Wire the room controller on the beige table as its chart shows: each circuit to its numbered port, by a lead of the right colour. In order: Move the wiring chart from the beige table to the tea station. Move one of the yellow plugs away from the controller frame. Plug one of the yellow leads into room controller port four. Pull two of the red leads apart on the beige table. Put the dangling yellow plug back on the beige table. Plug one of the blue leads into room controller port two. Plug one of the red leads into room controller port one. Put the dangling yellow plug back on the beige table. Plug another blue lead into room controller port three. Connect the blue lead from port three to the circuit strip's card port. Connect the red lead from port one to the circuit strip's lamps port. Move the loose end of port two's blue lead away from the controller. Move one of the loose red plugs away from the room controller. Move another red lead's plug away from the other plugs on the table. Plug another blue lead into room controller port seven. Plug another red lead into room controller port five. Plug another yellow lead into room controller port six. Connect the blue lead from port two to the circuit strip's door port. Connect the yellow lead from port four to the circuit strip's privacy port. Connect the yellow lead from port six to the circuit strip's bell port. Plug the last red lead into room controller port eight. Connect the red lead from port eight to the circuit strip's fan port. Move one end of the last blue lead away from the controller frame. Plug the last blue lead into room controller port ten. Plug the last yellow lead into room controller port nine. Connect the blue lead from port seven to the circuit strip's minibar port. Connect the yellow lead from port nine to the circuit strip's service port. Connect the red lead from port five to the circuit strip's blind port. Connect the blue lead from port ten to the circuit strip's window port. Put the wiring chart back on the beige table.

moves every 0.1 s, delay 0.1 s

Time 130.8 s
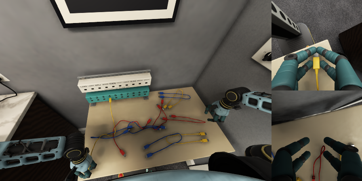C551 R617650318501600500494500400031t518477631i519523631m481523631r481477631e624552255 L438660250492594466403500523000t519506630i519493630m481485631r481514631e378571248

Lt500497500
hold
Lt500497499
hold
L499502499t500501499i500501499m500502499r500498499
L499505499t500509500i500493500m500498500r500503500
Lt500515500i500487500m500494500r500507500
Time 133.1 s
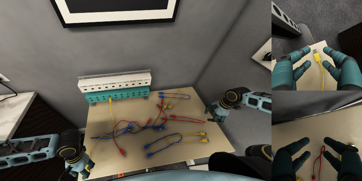C551 R617650318501600500494500400031t518477631i519523631m481523631r481477631e624552255 L438650251492594467403500523027t519521631i519479631m481479631r481522631e377568245

R474468486500499506500t500503499i500496499m500496499r500504499 L527488529506518498500e518501542
R465460482500499507500t500499500i500501500m500501500r500499500e502483474 L535486538508523497500
R460454480500499509500m500504501r500497501e501483470 L541488544509526495500
R459452479500499510500i500503501e499483472 L543492547509527494500
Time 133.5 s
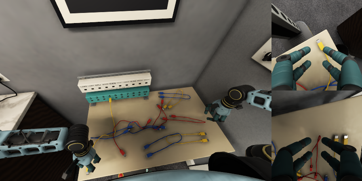C551 R608639314495600501495500400024t518479631i519520630m481519630r481480630e625546247 L447647261488596476410500543027t519521631i519479631m481479631r481522631e384568261

R458451478500499510500e498483471 L543496548509528493500
R458451478500498510500e496484475 L543500549509528493500
R457451478500498510500e496489474 L543504549509528492500
R458453479499498510500e496491477 L542507548508527491500
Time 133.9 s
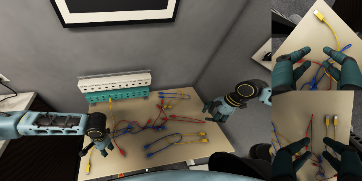C551 R594623307484599501496501400028t518478631i519522631m481521631r481479631e624540236 L462645279490599489429500571027t519521631i519479631m481479631r481522631e397569274

R464459482499499509500 L538512545507525491500
R472469485499499507500 L532516538506521492500
R483481491 L521520525504514494500
L510521513
